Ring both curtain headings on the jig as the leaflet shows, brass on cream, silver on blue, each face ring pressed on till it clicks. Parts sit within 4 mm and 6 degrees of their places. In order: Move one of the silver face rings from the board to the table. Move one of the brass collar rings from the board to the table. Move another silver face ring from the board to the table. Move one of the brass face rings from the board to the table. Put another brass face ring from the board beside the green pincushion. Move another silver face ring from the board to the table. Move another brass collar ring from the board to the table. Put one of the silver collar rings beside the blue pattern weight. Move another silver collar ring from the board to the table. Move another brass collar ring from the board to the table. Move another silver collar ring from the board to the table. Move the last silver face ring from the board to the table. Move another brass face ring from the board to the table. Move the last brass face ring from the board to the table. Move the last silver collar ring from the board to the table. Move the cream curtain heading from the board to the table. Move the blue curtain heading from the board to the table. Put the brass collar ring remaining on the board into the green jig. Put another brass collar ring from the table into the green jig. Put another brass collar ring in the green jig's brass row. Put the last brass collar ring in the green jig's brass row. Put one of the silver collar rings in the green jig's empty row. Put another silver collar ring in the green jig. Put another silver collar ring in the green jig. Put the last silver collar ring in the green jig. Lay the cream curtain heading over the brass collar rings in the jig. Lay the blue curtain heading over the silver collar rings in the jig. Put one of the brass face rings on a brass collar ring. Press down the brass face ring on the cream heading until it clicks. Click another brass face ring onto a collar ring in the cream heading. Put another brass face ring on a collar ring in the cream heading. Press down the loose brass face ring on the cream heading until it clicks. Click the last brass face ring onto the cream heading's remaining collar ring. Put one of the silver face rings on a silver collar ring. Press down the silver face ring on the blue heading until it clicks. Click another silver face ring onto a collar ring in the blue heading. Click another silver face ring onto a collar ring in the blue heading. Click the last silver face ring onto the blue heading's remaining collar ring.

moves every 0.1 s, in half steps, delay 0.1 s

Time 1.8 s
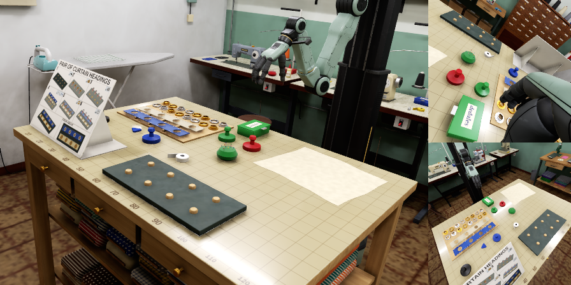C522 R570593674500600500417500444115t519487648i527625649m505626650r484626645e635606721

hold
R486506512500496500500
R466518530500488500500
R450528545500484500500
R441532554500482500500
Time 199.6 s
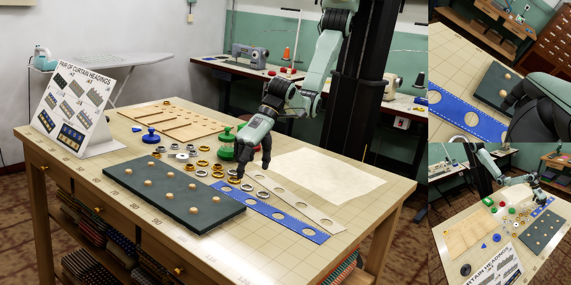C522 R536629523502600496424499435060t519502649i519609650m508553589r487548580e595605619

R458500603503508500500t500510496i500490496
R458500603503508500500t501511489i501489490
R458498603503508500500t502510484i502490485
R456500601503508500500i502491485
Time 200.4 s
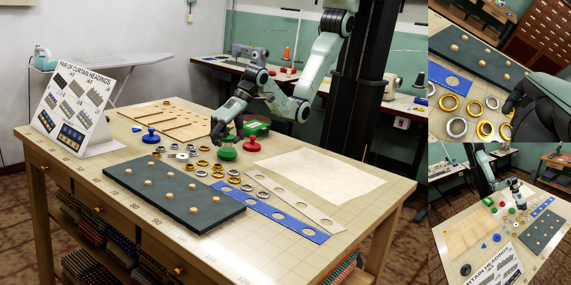C522 R516629571502600497417500445028t522525629i521591634m508553589r487548580e593617642

R459500601502510501500t499499502i500498499m500500501
R458498598503508500500t500504501i501493497m500500498r500500498
R458500598503508500500t501512498i502488496m500499496r500500496
R457500600503508500500t501513496i502488495
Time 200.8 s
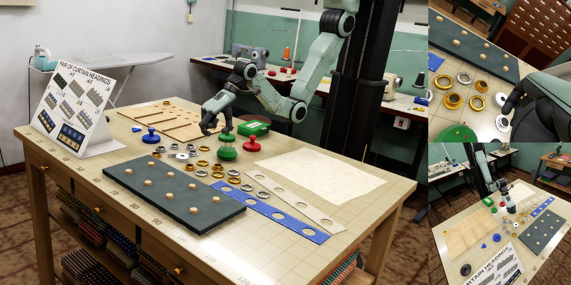C522 R507629594501600498413500451019t522529629i523583630m508553587r487548577e591620652

R459500601502508501500t500495500i499506500m500500502r500500503
R459500601502508501500r500500504
R460500599500508500500
R458498598500508500500t500496500
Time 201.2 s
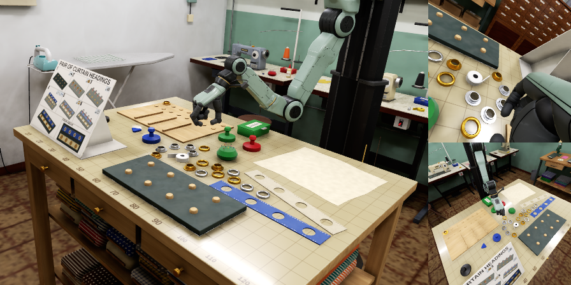C522 R498629616501600498410500456026t522525629i522588630m508552589r487548580e589620660

R458500598503508500500
R458500598503508500500
R460500599502508501500
R459500601502508501500
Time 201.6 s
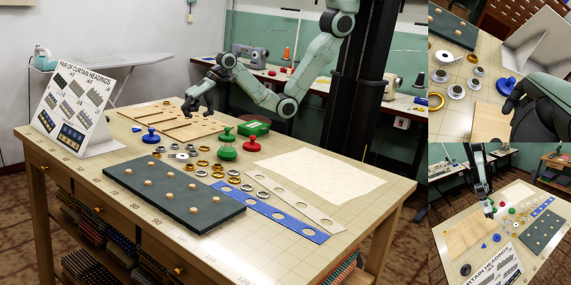C522 R490629636501600498408500461027t522524629i522589630m508552589r487548580e585619668

R459498601502508501500
R458498598502510501500
R458500598502510501500
R458500598502508501500
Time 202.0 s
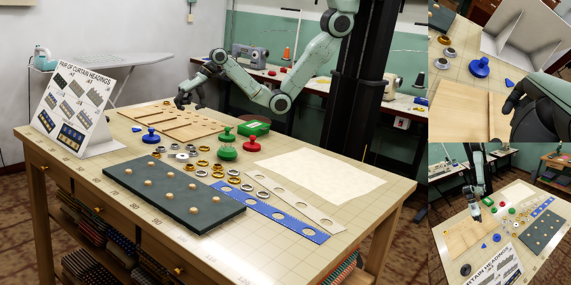C522 R479629661501600499405500468027t522524629i522589630m508553589r487548580e579617676

R460500599502508501500
R460498599502508501500
R460498599502508501500
R459498601502508501500
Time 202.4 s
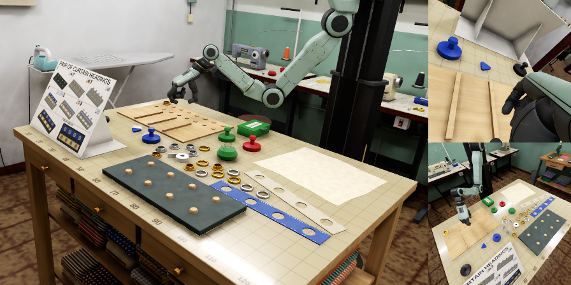C522 R471629681501600499404500472027t522524629i522589630m508553589r487548580e572612686

R459500601502508501500
R458500598502508501500
R458500598502510501500
R460500599503510502500
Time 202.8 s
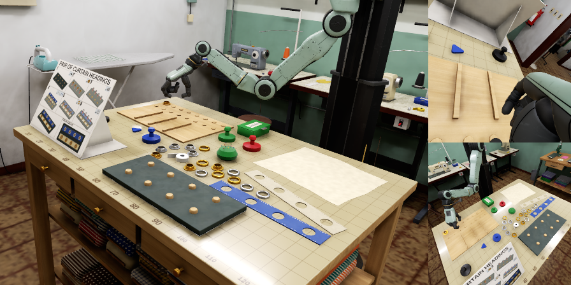C522 R462629704501600499402501478028t522524629i522589630m508553589r487548580e565604696

R460504599503508502500
R459518597502508501500
R461530591502508501500
R469534574500506503500
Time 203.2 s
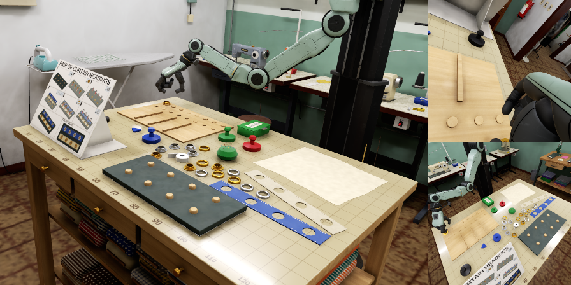C522 R453632726501600500401501484028t522524629i522589630m508553589r487548580e558594706

R477532555502504504500
R488520531503504502500
hold
hold
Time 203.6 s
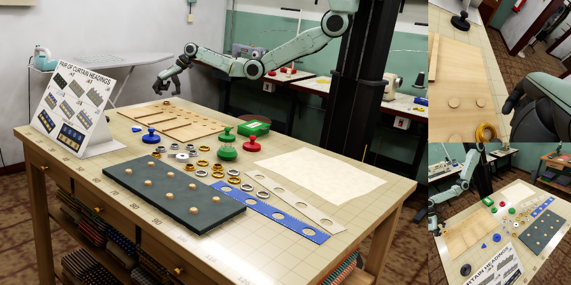C522 R449637736501600500401501488028t522524629i522589630m508553589r487548580e556589710

hold
hold
hold
R498520499
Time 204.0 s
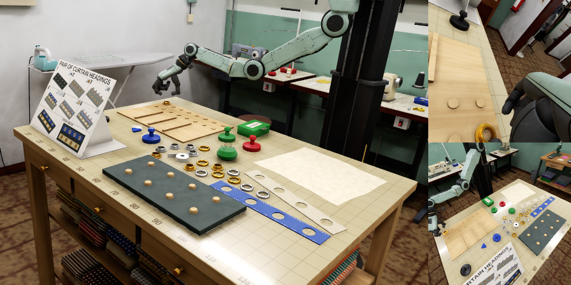C522 R449637736500600500401500488028t522524629i522589630m508553589r487548580e556590710

R500538497
R500542497
R498538499
R500532500
